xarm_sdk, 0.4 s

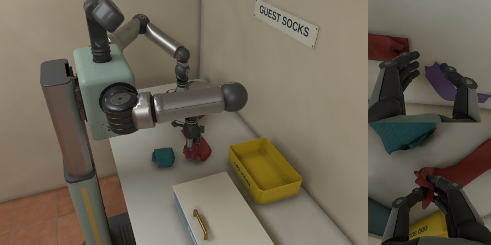R 388 -33 84, 4 5 -100, 59 81 7, 2, tips 0 -12 145, 23 1 145, 0 8 148, -23 -1 145. L 453 271 93, 0 0 -100, -4 100 0, 43, tips 0 31 145, 23 -29 147, 0 -30 147, -23 -29 147. Base. Camera -29 -1057 1017, 28 76 -58, 94 -35 -1
right.set_servo_cartesian([388.0, -32.6, 83.6, 176.0, 0.3, 143.8])
right.set_gripper_position(14)
right.move_thumb(0.0, -11.8, 144.7)
right.move_index(23.0, 1.1, 145.2)
right.move_middle(0.0, 8.0, 148.4)
right.move_ring(-23.0, -0.8, 144.8)
left.set_servo_cartesian([453.3, 271.1, 92.6, -179.7, -0.2, -177.6])
left.set_gripper_position(291)
left.move_thumb(0.0, 31.1, 144.8)
left.move_index(23.0, -29.3, 146.8)
left.move_middle(0.0, -29.8, 146.6)
left.move_ring(-23.0, -29.0, 146.8)
base.move(0.0, 0.0, 0.0)

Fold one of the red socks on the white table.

right.set_servo_cartesian([426.9, 37.2, 92.6, 176.3, 0.4, 166.0])
right.set_gripper_position(0)
right.move_thumb(0.0, -3.7, 141.4)
right.move_index(23.0, 0.5, 144.9)
right.move_middle(0.0, -1.4, 144.4)
right.move_ring(-23.0, -1.5, 144.7)
left.set_servo_cartesian([453.4, 271.4, 92.1, -179.8, -0.3, -177.6])
left.set_gripper_position(292)
left.move_thumb(0.0, 31.3, 145.4)
left.move_index(23.0, -30.0, 147.1)
left.move_middle(0.0, -29.9, 146.5)
left.move_ring(-23.0, -29.7, 146.7)
